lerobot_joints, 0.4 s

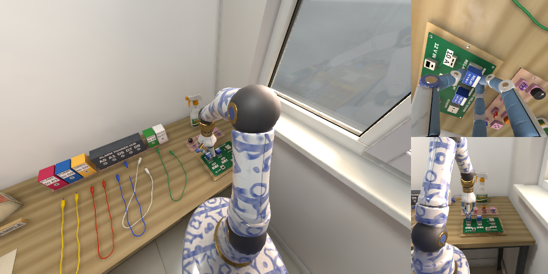R joints 11 19 12 116 -6 47 -10, 453 -5 929, -3 -1 -100, 97 26 -3, 15, tips 0 -35 146, 6 3 145, -4 3 146. Torso joints 513. Camera 16 129 1538, 66 -19 -73, -27 -96 0
{"j1.pos": 10.6, "j2.pos": 19.3, "j3.pos": 11.9, "j4.pos": 115.5, "j5.pos": -6.0, "j6.pos": 47.3, "j7.pos": -10.2, "grip.pos": 11, "thumb_x.pos": 0.0, "thumb_y.pos": -35.2, "thumb_z.pos": 145.7, "index_x.pos": 5.7, "index_y.pos": 2.7, "index_z.pos": 145.5, "middle_x.pos": -4.3, "middle_y.pos": 3.2, "middle_z.pos": 145.9, "t1.pos": 513.3}

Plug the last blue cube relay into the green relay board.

{"j1.pos": 10.4, "j2.pos": 20.8, "j3.pos": 11.6, "j4.pos": 116.3, "j5.pos": -6.4, "j6.pos": 44.9, "j7.pos": -9.9, "grip.pos": 18, "thumb_x.pos": 0.0, "thumb_y.pos": -9.9, "thumb_z.pos": 136.0, "index_x.pos": -22.1, "index_y.pos": -12.3, "index_z.pos": 121.1, "middle_x.pos": 24.2, "middle_y.pos": -13.9, "middle_z.pos": 120.2, "t1.pos": 512.6}
